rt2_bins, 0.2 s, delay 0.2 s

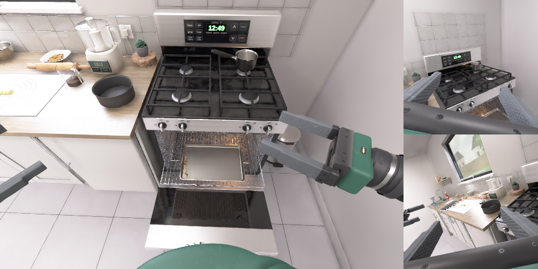R 327 -187 1278, 66 74 -7, 73 -67 -17, 110. L 355 327 1260, 77 -64 -7, -62 -71 -32, 110. Base. Camera 109 -12 1546, 64 -7 -76, -11 -99 0

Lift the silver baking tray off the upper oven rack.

0 128 129 128 128 128 128 0 128 129 128 128 128 128 0 117 139 108
